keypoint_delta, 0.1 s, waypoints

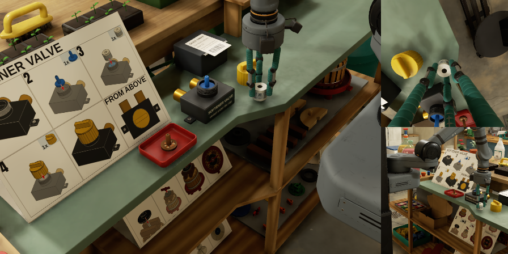R 143 674 953, 0 100 0, 88 0 -48, 35. Base. Camera 712, -4 64 77, 100 6 0

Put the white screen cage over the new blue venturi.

R471447495530501480471500517 B500500500
